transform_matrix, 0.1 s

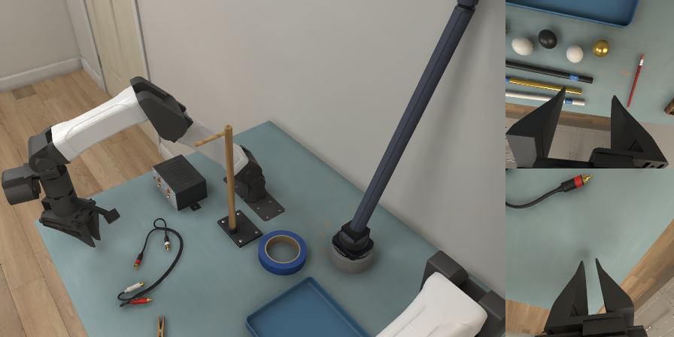R 468 -362 39, 1 6 -100, 79 61 4, 20. L 398 291 112, 5 -3 -100, 4 100 -2, 75. Camera 559 381 831, -44 -61 -66, -81 59 0
right matrix: -0.613 0.790 0.007 0.468 0.789 0.611 0.059 -0.362 0.042 0.042 -0.998 0.039; gripper: 0.020
left matrix: -0.998 0.037 0.054 0.398 0.036 0.999 -0.025 0.291 -0.055 -0.023 -0.998 0.112; gripper: 0.075

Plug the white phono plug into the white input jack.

right matrix: -0.620 0.784 0.006 0.467 0.783 0.619 0.059 -0.362 0.043 0.042 -0.998 0.039
